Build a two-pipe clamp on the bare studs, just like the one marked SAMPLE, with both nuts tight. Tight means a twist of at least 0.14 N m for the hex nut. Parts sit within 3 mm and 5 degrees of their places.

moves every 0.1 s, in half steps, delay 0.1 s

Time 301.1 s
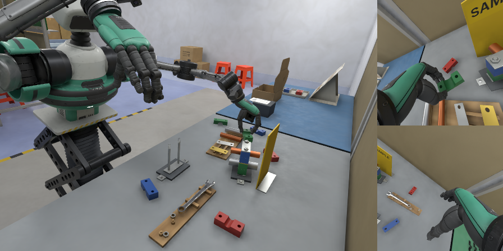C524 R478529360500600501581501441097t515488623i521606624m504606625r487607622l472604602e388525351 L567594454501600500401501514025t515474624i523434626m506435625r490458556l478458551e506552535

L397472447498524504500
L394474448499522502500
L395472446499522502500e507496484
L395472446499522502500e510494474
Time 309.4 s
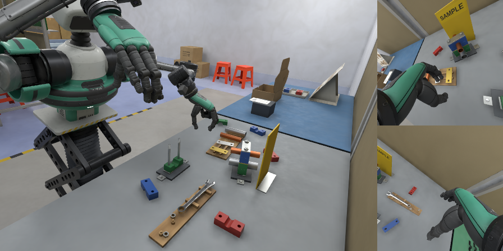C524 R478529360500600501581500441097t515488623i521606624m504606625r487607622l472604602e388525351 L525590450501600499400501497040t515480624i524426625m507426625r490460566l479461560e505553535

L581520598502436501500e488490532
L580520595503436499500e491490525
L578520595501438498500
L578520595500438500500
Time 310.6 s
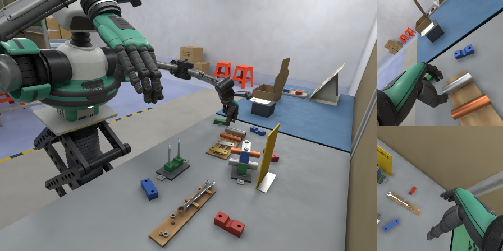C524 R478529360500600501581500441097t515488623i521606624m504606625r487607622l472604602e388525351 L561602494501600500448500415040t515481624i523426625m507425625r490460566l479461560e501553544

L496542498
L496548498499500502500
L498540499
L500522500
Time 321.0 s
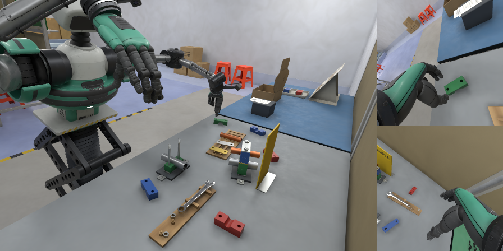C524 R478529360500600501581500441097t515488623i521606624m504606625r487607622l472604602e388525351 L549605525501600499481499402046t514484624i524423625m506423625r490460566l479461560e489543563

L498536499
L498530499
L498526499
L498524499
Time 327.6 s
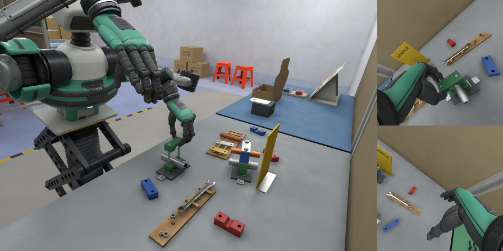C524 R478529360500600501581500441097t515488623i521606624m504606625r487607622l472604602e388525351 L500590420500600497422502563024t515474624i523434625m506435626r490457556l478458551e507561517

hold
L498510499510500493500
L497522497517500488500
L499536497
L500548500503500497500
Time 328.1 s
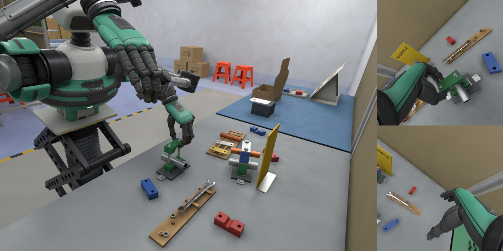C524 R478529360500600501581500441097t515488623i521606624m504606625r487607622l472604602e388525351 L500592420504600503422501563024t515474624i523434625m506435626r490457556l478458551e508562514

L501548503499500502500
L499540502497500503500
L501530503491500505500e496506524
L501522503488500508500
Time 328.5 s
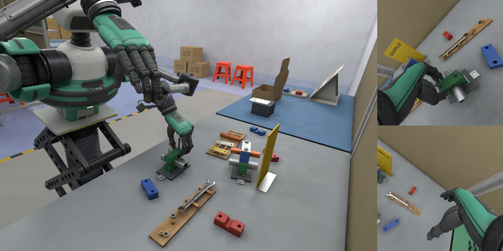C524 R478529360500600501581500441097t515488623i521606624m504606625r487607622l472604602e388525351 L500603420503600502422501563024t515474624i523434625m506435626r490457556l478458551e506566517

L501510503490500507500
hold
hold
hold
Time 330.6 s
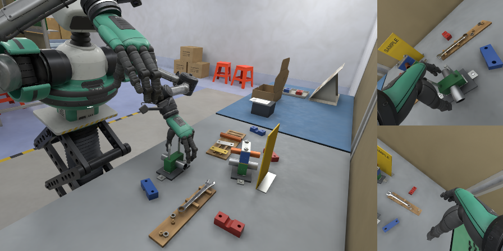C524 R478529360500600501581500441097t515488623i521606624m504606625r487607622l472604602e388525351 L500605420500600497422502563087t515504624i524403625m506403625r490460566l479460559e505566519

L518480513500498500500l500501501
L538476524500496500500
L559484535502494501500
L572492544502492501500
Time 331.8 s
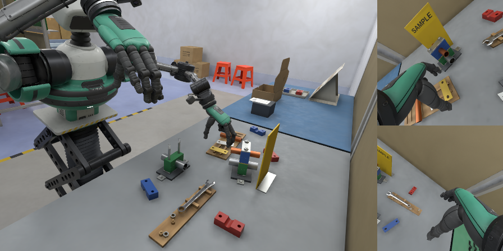C524 R478529360500600501581500441097t515488623i521606624m504606625r487607622l472604602e388525351 L540602444500600498415501552087t515504624i524403625m506403625r490460566l479461560e502555542

L510506507
L502500501500500500500
hold
hold
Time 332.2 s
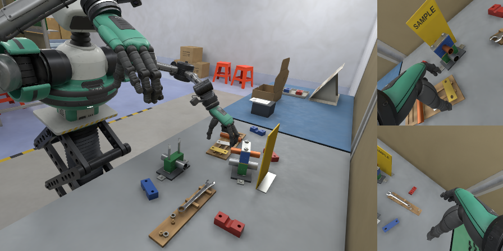C524 R478529360500600501581500441097t515488623i521606624m504606625r487607622l472604602e388525351 L542603445500600499414501552087t515504624i524403625m506403625r490460566l479461560e502555543

L498522499
L498544499
L498548499
L500538500
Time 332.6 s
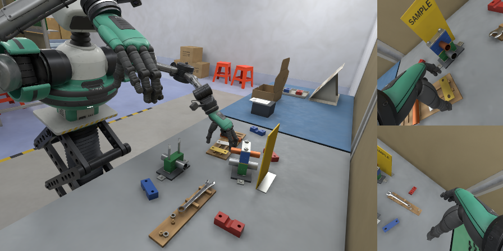C524 R478529360500600501581500441097t515488623i521606624m504606625r487607622l472604602e388525351 L542609445500600499414501552087t515504624i524403625m506403625r490460566l479461560e501557543

L500520500
L499506502
hold
hold
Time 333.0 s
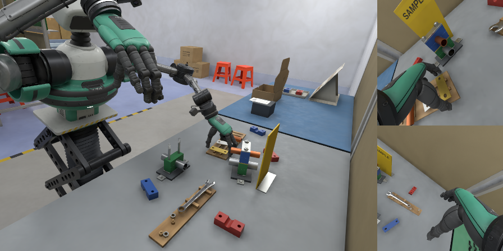C524 R478529360500600501581500441097t515488623i521606624m504606625r487607622l472604602e388525351 L542613445500600499414501552087t515504624i524403625m506403625r490460566l479461560e501559542

Lt500497500i500503500m500503500
Lt500495500i500505500m500505500
Lt500495500i500505500m500505500
Lt500495500i500505500m500505500
Lt500495500i500505500m500505500
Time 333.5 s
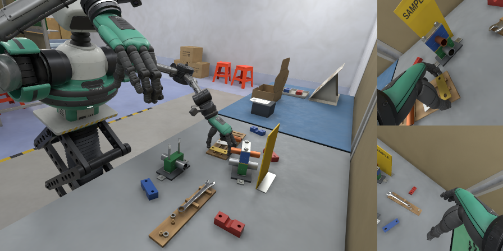C524 R478529360500600501581500441097t515488623i521606624m504606625r487607622l472604602e388525351 L542613445500600499414501552076t515499624i524408625m506408625r490460566l479461560e501559542

Lt500495500i500505500m500505500
Lt501500500i500501500m500501500
Lt500493501i500503501m500502500l500500499
Lt501486500i499506500m500505499r500500497l501500497
Lt500480499i499509500m500508499
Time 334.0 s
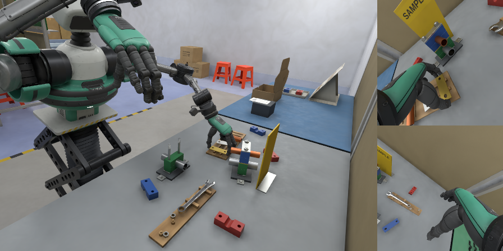C524 R478529360500600501581500441097t515488623i521606624m504606625r487607622l472604602e388525351 L542613445500600499414501552070t515496625i524411626m506411625r490460565l479461559e501559542

L498496499i499509500r500500497l501499497
L492478494500508500500i499510500m500509499r500500497l501499497
L482458487500520500500r500500497
L458444472500546500500r500500497l500500498
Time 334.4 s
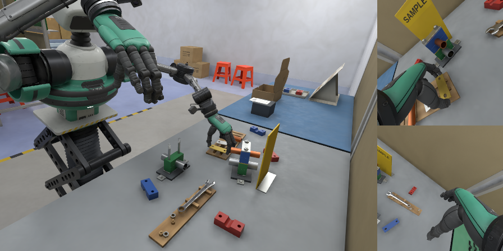C524 R478529360500600501581501441097t515488623i521606624m504606625r487607622l472604602e388525351 L540608444500600499418501557069t515495624i523411625m506411625r490460561l479460555e501557543

L433438454500570500500e507476499
L419434446500584500500i500510500r500499497l500500498
L415430444499590502500
L414428443499592502500
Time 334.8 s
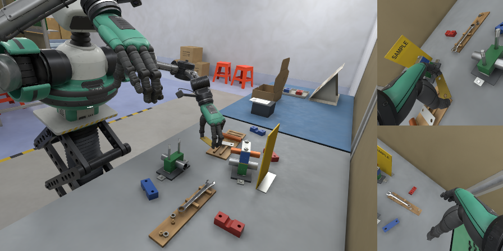C524 R478529360500600501581500441097t515488623i521606624m504606625r487607622l472604602e388525351 L526596435501600499456501590069t515495624i524411625m506411625r490459558l479460553e502554542

L414430443499592502500r499499499l500499499
L413430441499592502500
L414434443499590502500
L426458451499580502500t502482499r500499499l500499499
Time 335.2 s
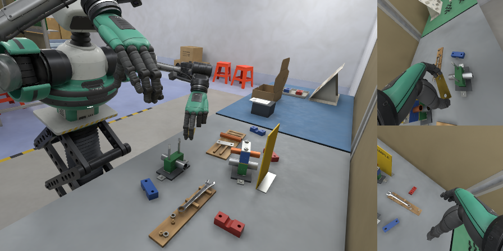C524 R478529360500600501581500441097t515488623i521606624m504606625r487607622l472604602e388525351 L507581422500600499523501597069t514495624i524411625m506411625r490458557l479459552e507553529

L443490461500566500500e508504425
L464524477500538500500e501510459
L483546490e496516489
L495534498499502502500
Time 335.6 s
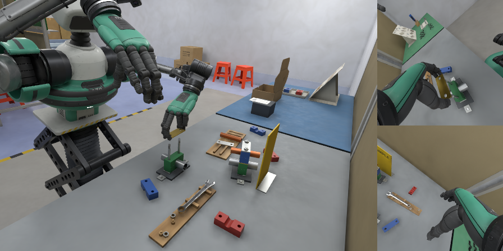C524 R478529359500600501581501441097t515488623i521606624m504606625r487607622l472604602e388525351 L496583415500600499559501581069t515495624i524411625m506411625r490458556l478458551e509556514

L499510502
hold
L500500500
L500500500502500501500
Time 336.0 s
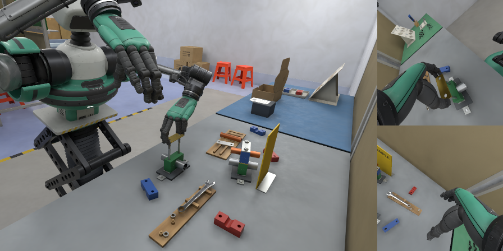C524 R478529360500600501581500441097t515488623i521606624m504606625r487607622l472604602e388525351 L496584415499600499559501580069t515495624i524411625m506411625r490458556l478458551e509556514

L501508498507502508500
L503514497510502516500
L503514497508502512500
L501512498505500504500
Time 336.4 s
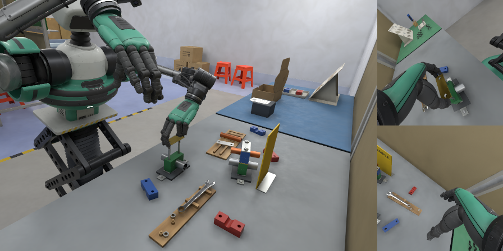C524 R478529359500600501581501441097t515488623i521606624m504606625r487607622l472604602e388525351 L497587415492600505560501580069t515495624i524411625m506411625r490458556l478458551e509558511

L498510499502500501500
L500508500t500482499r500499500
L500504500
L500502500
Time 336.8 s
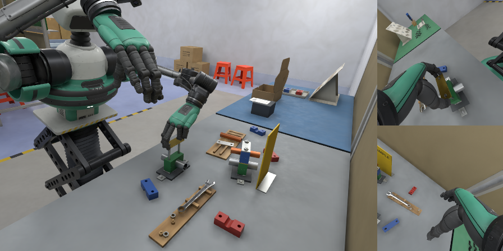C524 R478529360500600501581500441097t515488623i521606624m504606625r487607622l472604602e388525351 L496589415491599505560501580069t515495624i524411625m506411625r490457556l478458551e508558511

hold
hold
L500506500
L500514500
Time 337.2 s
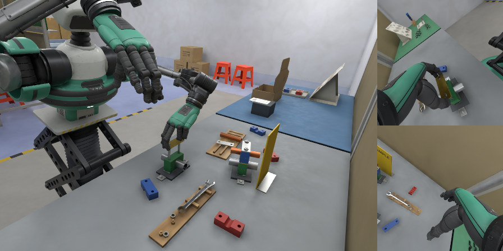C524 R478529360500600501581500441097t515488623i521606624m504606625r487607622l472604602e388525351 L496590415491599505560501580069t515495624i524411625m506411625r490457556l478458551e508559511

L500518500
L500516500
L499510502
hold
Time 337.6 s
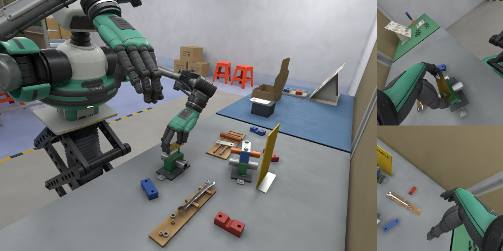C524 R478529360500600501581500441097t515488623i521606624m504606625r487607622l472604602e388525351 L496593415491599505560501580069t515495624i524411625m506411625r490457556l478458551e508560511

hold
L500498500
L500502500
L500516500
L500530500
L500534500
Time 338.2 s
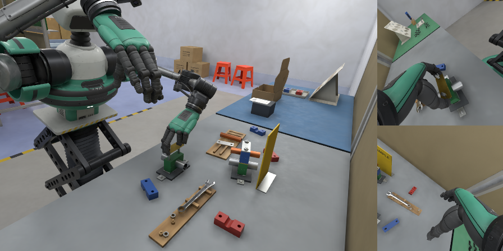C524 R478529360500600501581500441097t515488623i521606624m504606625r487607622l472604602e388525351 L496595415491599505560501580069t515495624i524411625m506411625r490457556l478458551e508561511

L500530500
L500524500
L500520500
hold
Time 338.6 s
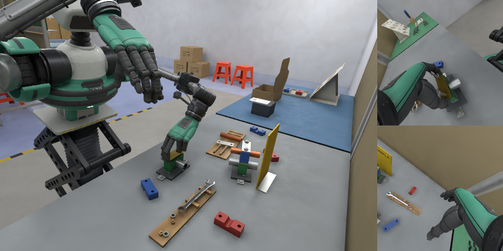C524 R478529360500600501581500441097t515488623i521606624m504606625r487607622l472604602e388525351 L496602415491599505560501580069t515495624i524411625m506411625r490457556l478458551e507564512

L500502500
hold
hold
Lt500491500i500505500m500504500
Lt500499500i500499500m500500501
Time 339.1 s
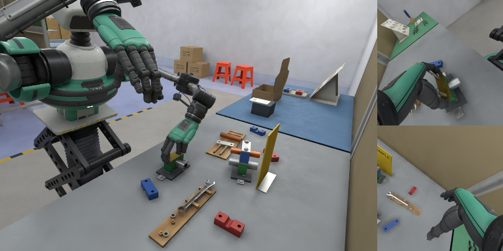C524 R478529360500600501581500441097t515488623i521606624m504606625r487607622l472604602e388525351 L496602414491599505560501580069t515495624i524411625m506411625r490457556l478458551e507564512

Lt500501500m500499500
Lt500501500i500498500m500498500
Lt500502500i500498500
Lt500502500i500497500m500497500
Lt500506500i500493500m500494500r500502503l500501503
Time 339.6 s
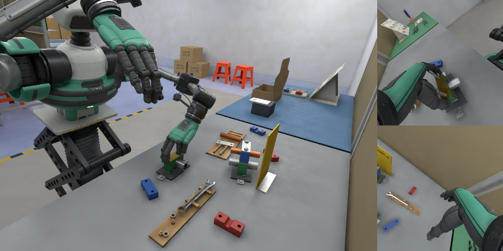C524 R478529360500600501581500441097t515488623i521606624m504606625r487607622l472604602e388525351 L496603414491599505560501580075t515498624i524408625m506408625r490457556l478458551e507564512

Lt500505500i499493500m500495500r500503504
Lt500503500r500503504l501502506
Lr500501505
Lr500500504l500500503
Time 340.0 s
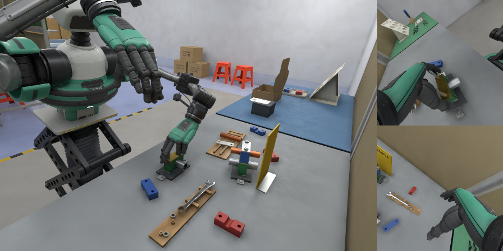C524 R478529360500600501581500441097t515488623i521606624m504606625r487607622l472604602e388525351 L496603414491599505560501580086t515503624i523401625m506404625r490460562l479461557e507564512

Li500501500r500499503l500500502
L500486500r500500502l500500502
L500464500i500501500r500500502
L500444500i500502500e510474498
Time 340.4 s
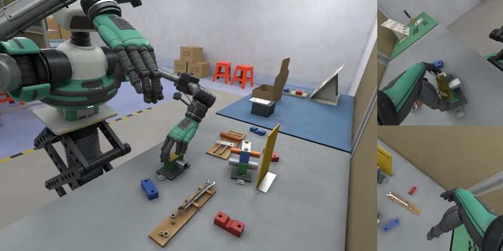C524 R478529360500600501581500441097t515488623i521606624m504606625r487607622l472604602e388525351 L497599414491599505560501580086t515503624i523402625m506404625r490460565l478461559e507563511

L499432502
L499434502
L498446499
L498466499
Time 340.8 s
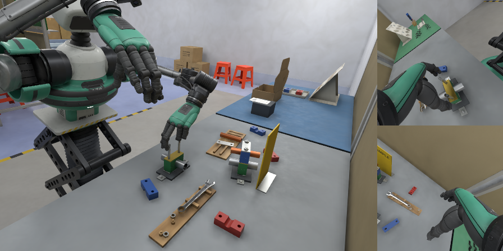C524 R478529360500600501581500441097t515488623i521606624m504606625r487607622l472604602e388525351 L497587415491599505560501580085t515503624i523404625m506404625r490460566l478461559e509558511

L500486500
hold
hold
hold
L515488516500486500500t500493500i500506500m500506500
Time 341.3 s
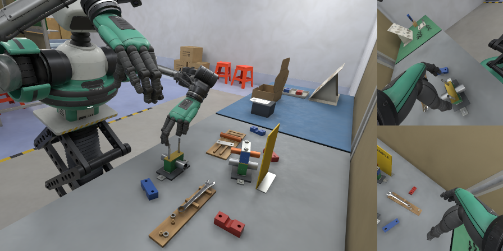C524 R478529360500600501581500441097t515488623i521606624m504606625r487607622l472604602e388525351 L496584415491599505560501580085t515503624i523404625m506404625r490460566l478461559e509557510

L537480534501468498500t500487500i500511500m500511500
L563492559499448497500t500487500i500512500m500512500
L582510576499432497500t500488500i500512500m500512500e485482616
L589518584501424498500t500498500i500501500m500501500
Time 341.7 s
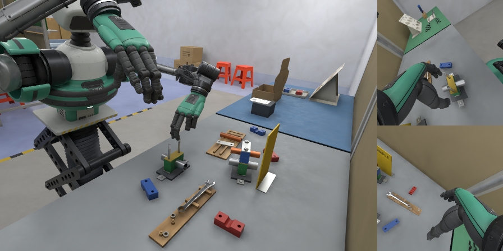C524 R478529359500600501581501441097t515488623i521606624m504606625r487607622l472604602e388525351 L507582424491600502534501594060t515490624i523416625m506415625r490460566l478461559e507554528

L591518585502422496500t500492500i500503500m500503500r500500499l501500499
L589520584502422496500t500498500i500504500m500504500r500500501l501500500
L589518584502422496500t500497500r500500501
L589518584502422496500t500497500i500502500m500502500r500500501
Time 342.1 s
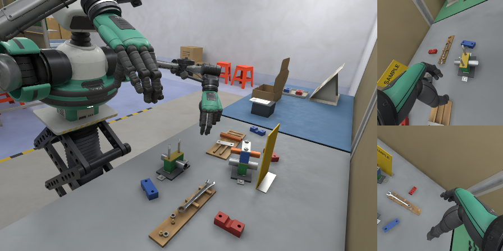C524 R478529360500600501581501441097t515488623i521606624m504606625r487607622l472604602e388525351 L527587442493600498476500597048t515484624i523421625m506421625r490460566l479461559e500549549

L590518582502422496500t500489499i500504500m500504499r500500498l500500498
L592518583502422496500t500499500i500502500m500501500r500500499l500501500
L592520583501422498500t500503500i501500500
L590520582503422499500r500500501l500500501
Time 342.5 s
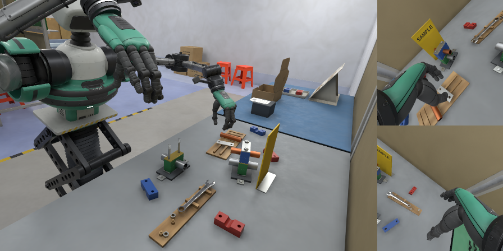C524 R478529360500600501581500441097t515488623i521606624m504606625r487607622l472604602e388525351 L547591461496600495426501567040t515479624i523425625m506424625r490460565l479461559e494545557

L590520582504422500500
L592518583504420500500i500499500
L592520583504420500500e517510477
L591520581506422501500e524512467
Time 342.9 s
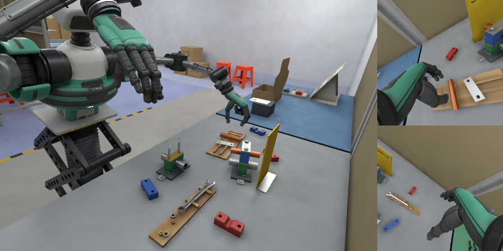C524 R478529360500600501581500441097t515488623i521606624m504606625r487607622l472604602e388525351 L564594477498600495402500522045t515483624i524423625m506423625r490460566l479461559e494546557

L591518581506422501500
L591520581504422500500
L586520576505424498500
L566524558504440500500
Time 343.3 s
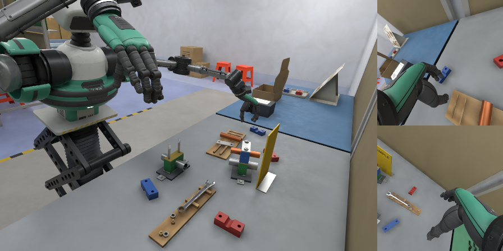C524 R478529360500600501581500441097t515488623i521606624m504606625r487607622l472604602e388525351 L587599497500600497410499457045t515483624i524423625m506423625r490460566l479461559e502551545

L541528536504462502500
L519518515503482499500
L505506502503494499500
hold
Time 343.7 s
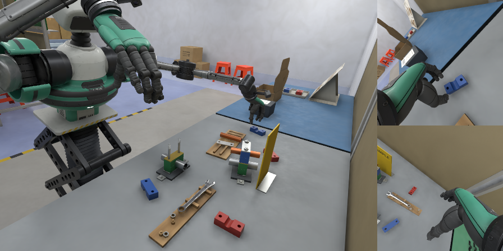C524 R478529360500600501581500441097t515488623i521606624m504606625r487607622l472604602e388525351 L595603505501600499423500436045t515483624i524423625m506423625r490460566l479461559e504553538

hold
hold
hold
L498522499
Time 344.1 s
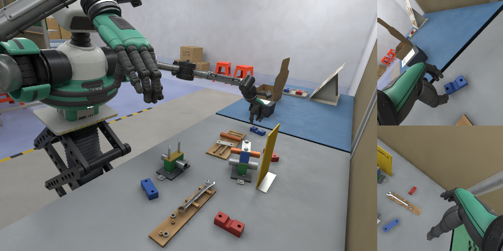C524 R478529360500600501581500441097t515488623i521606624m504606625r487607622l472604602e388525351 L595603505500600499423500436045t515483624i524423625m506423625r490460566l479461559e504553538

L498542499
L500548500
L501540498
L500522500
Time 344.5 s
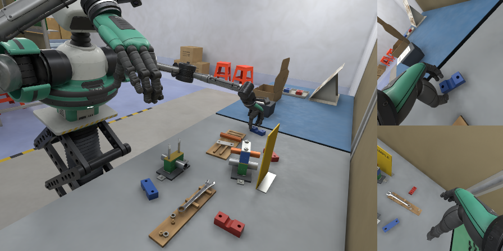C524 R478529360500600501581500441097t515488623i521606624m504606625r487607622l472604602e388525351 L595612504500600499423500436045t515483624i524423625m506423625r490460566l479461559e504555537

hold
L500498500498500499500
hold
Lt500497500i500503500m500503500
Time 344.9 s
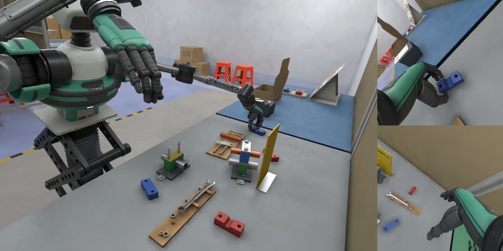C524 R478529360500600501581500441097t515488623i521606624m504606625r487607622l472604602e388525351 L595614504501600499423500436045t515483624i524423625m506423625r490460566l479461559e504556537

Lt500495500i500505500m500505500
Li500505500m500505500
Lt500496500i500505500m500505500
Lt500496500i500505500m500505500
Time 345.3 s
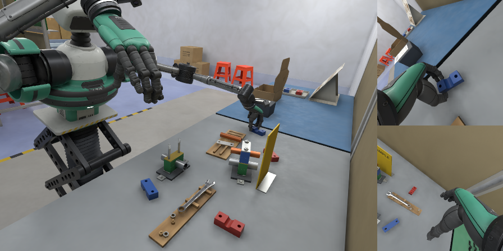C524 R478529360500600501581500441097t515488623i521606624m504606625r487607622l472604602e388525351 L595614504501600499423500436035t515478624i524428625m506429625r490460566l479461559e504556537

Li500505500m500505500
Lt500496500i500505500m500505500
Lt500496500i500506500m500505500
Lt500499500i500501500m500501500
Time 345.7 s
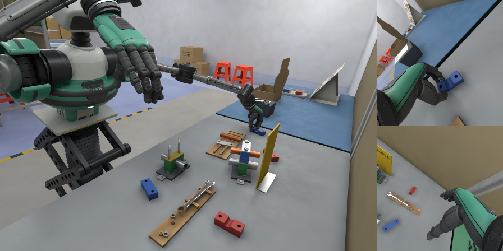C524 R478529360500600501581500441097t515488623i521606624m504606625r487607622l472604602e388525351 L595614504501600499423500436028t515476624i524433626m506434626r490460566l479461559e504556537

Lt500490498i499504499m500504498r500500499l500500499
Lt501480494i498508497m500507496r500500497l500500497
Lt502475492i498511496m500511495
L496496498r500500497l501499497
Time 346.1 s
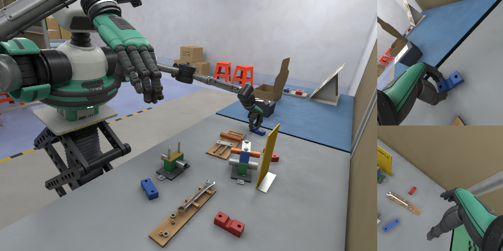C524 R478529360500600501581500441097t515488623i521606624m504606625r487607622l472604602e388525351 L595614504501600499423500436025t515474624i524434625m507434625r490460563l479461557e504556537

L487480490500504500500i499513497m499512496r500500497
L475464478500510500500r500500497l501499498
L448458455500522500500i498513496r500500497l500500498e489478534
L423462432500532500500e486478540
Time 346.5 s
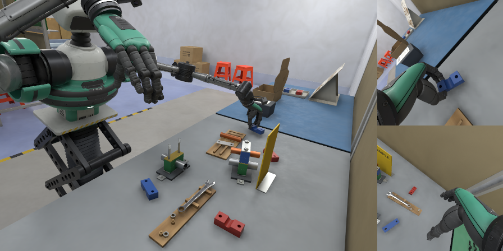C524 R478529360500600501581501441097t515488623i521606624m504606625r487607622l472604602e388525351 L589607499501600499418500443024t515474624i524434626m506434625r491460560l479460554e503554542

L410464422500536500500r500499497l500500498e486482535
L406468420501536503500
L407466419501536503500
L407466419499538502500r499499499l500499499
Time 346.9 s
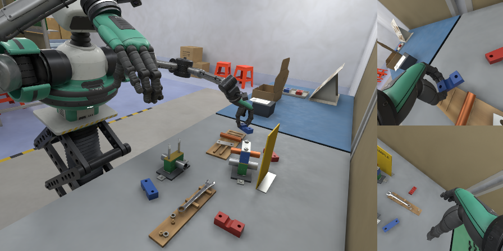C524 R478529360500600501581501441097t515488623i521606624m504606625r487607622l472604602e388525351 L572601484501600499407501464024t515474624i523435625m506435625r491459557l479460552e500551547

L406464418499538502500
L406464418499538502500
L408466417499538502500t503476492r500499499l500499499e510498483
L408466417499536502500e514498473
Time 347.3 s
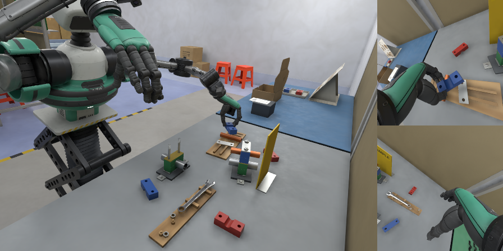C524 R478529360500600501581501441097t515488623i521606624m504606625r487607622l472604602e388525351 L549592464501600499400501495024t515474624i523435625m506435625r490458557l478458551e501551546

L408464417499536502500e517502466
L407464419499538502500
L407466419499538502500
L407464419499536502500
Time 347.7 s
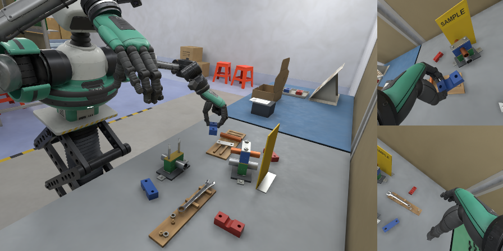C524 R478529360500600501581500441097t515488623i521606624m504606625r487607622l472604602e388525351 L529585446500600499403501523024t515474624i523434625m506435625r490458556l478458551e505552537

L409464419500536500500
L409464419500538500500e519498425
L409468419499538502500e516494422
L414476424499536502500e510498424
